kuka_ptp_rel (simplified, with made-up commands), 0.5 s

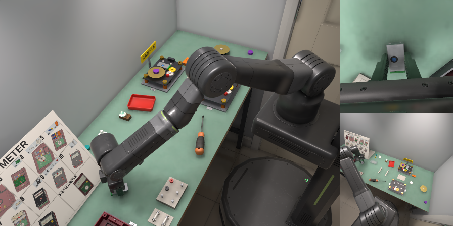R joints -66 73 43 0 64 -169, 409 610 17, 0 0 -100, -81 59 0, 29. Torso joints 492. Base. Camera -84 889 947, 45 -51 -73, -79 -61 -5

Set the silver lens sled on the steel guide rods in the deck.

PTP_REL {A1 1.61, A2 -10.45, A3 11.08, A4 0.04, A5 -0.61, A6 11.31}
GRIP(22.8)
